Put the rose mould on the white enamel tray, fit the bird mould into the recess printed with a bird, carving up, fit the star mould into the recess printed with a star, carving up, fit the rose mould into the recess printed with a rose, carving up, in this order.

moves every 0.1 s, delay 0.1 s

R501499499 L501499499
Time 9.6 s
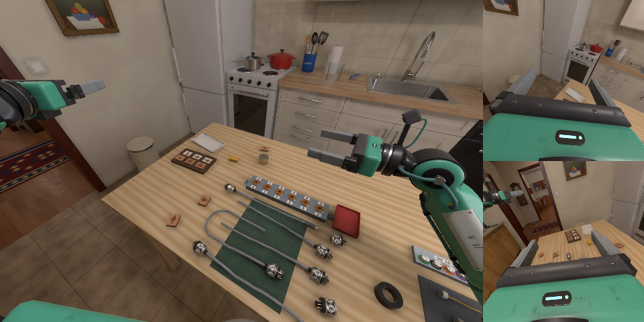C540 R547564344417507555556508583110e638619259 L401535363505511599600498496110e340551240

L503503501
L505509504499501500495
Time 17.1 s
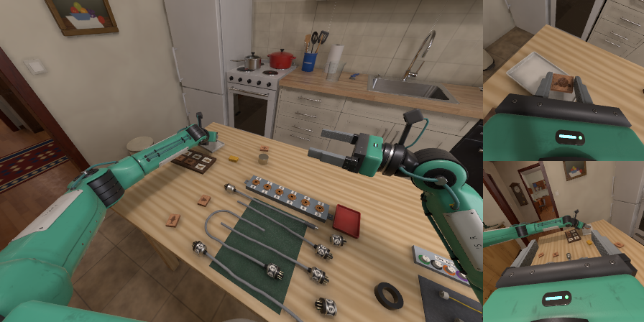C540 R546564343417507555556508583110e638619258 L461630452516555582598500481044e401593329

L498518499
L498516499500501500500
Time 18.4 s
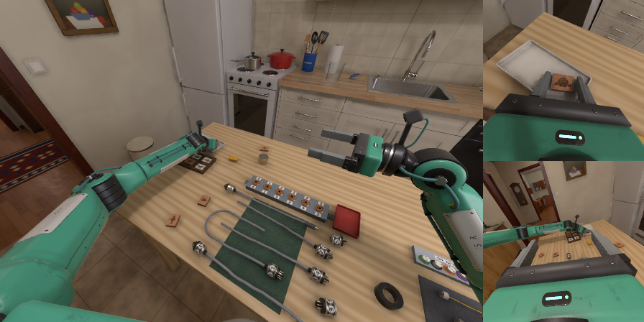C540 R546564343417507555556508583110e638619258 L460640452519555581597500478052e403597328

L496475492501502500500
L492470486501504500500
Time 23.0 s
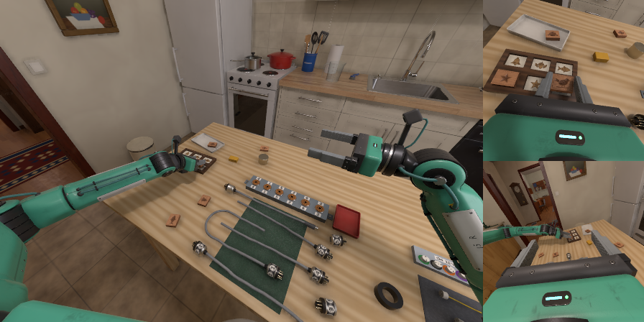C540 R547564344417507555556508583110e638619258 L452634407538555574589500455044e365593301

L500499499
hold
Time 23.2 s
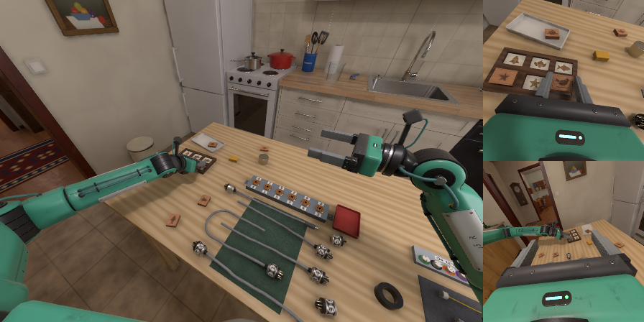C540 R547564344417507555556508583110e638619258 L452635407538555574589500455044e365594301

L500499499
L500503499
L501507499
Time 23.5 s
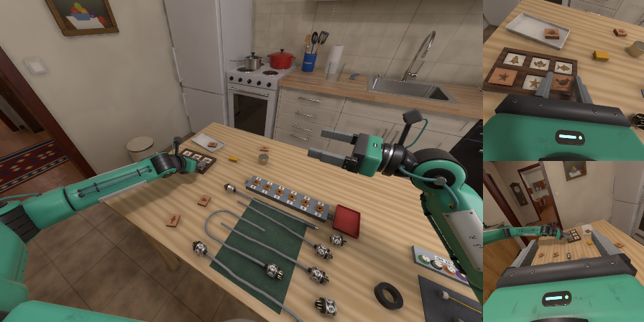C540 R547564344417507555556508583110e638619258 L452635407538555574589500455044e365594301

L501508500
L500507500
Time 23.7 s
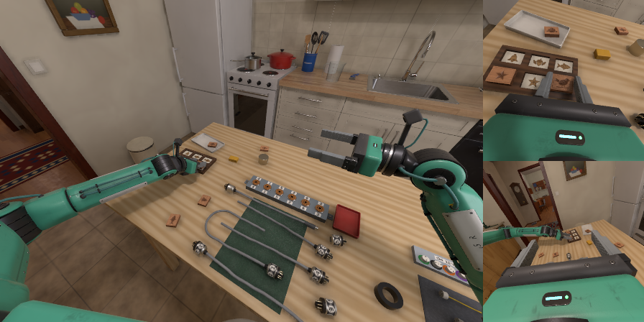C540 R547564344417507555556508583110e638619258 L452637407538555574589500455044e365594301

L500504499
L500501498500500501510
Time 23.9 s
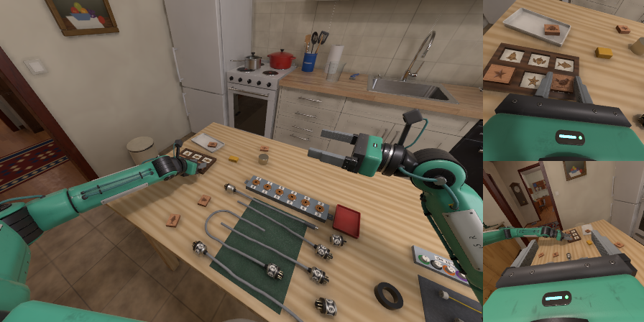C540 R547564344417507555556508583110e638619258 L452639407538555574589500455044e366595301

L500501499500500501508
hold
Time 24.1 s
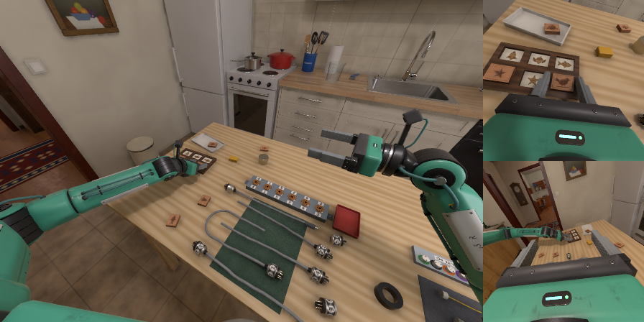C540 R547564344417507555556508583110e638619258 L452639407537555574589501455053e366595301

hold
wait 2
L500491499
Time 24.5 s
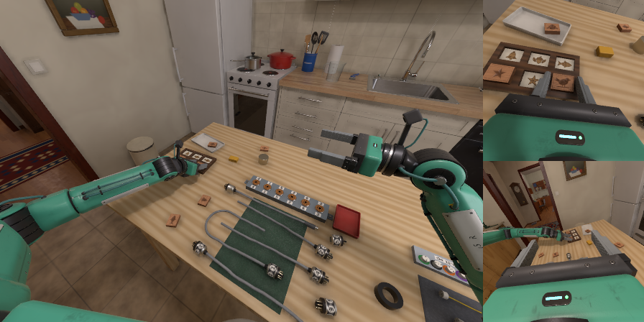C540 R547564344417507555556508583110e638619258 L452639407537555574589501455052e366595301

L498483500
L487478505
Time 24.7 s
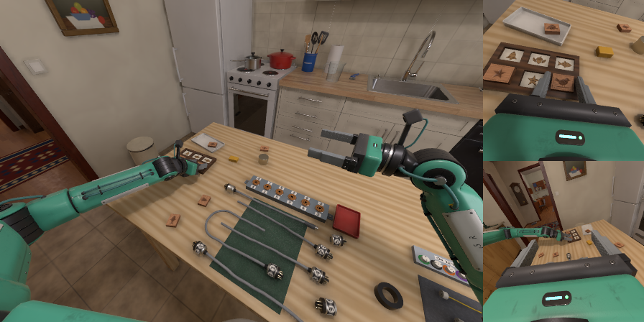C540 R547564344417507555556508583110e638619258 L452638407537555574589501455052e366595301

L474479512
L462485519
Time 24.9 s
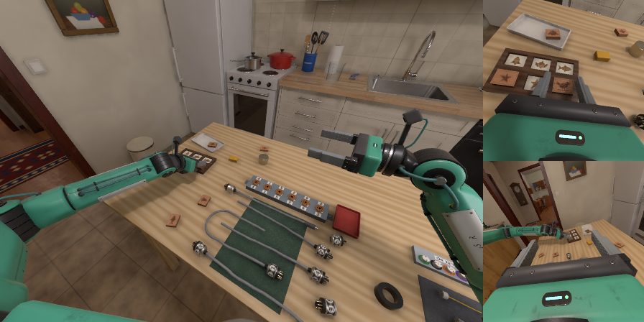C540 R547564344417507555556508583110e638619258 L450634408537555574589501455052e364592301

L456493521
L458498520501500499500
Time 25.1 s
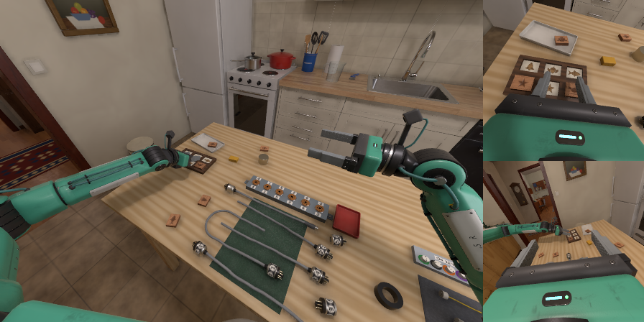C540 R547564344417507555556508583110e638619258 L442631412537555574589501455052e362588300

L464500517
L474501512
